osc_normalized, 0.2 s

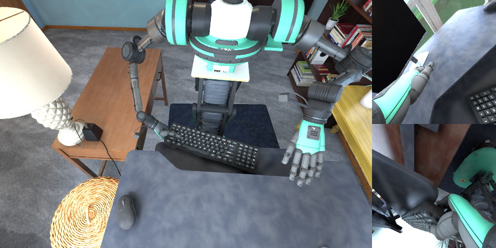R 320 -167 186, 21 96 20, 6 19 -98, 17, tips 15 26 125, 21 58 125, 4 58 124, -13 57 122, -27 55 109. L 459 245 408, -2 0 -100, -100 9 2, 28, tips 55 -104 74, 26 -141 100, 5 -153 102, -17 -145 97, -40 -123 85. Camera 782 -63 966, -58 -9 -81, -14 99 -1

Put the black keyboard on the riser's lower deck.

[0.010, 0.006, -0.021, 0.000, 0.000, 0.000, 0.95, 0.000, 0.000, 0.000, 0.000, 0.000, 0.000, 0.000, 0.000, 0.000, 0.000, 0.000, 0.000, 0.000, 0.000, 0.000, 0.000, -0.001, 0.000, 0.000, 0.000, 0.000, 0.42, 0.000, 0.000, 0.000, 0.000, 0.000, 0.000, 0.000, 0.000, 0.000, 0.000, 0.000, 0.000, 0.000, 0.000, 0.000]
